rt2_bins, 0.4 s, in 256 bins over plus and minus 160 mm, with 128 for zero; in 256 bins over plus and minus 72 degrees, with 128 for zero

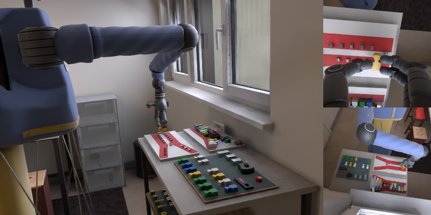R 668 189 67, 0 1 -100, 14 99 1, 16, tips 0 -22 159, 15 16 160, -15 17 160. Camera 59 -1309 537, 37 90 -21, 92 -39 -7

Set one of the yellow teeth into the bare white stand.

0 129 127 127 128 128 128 253 128 128 128 128 128 128 128 128 128
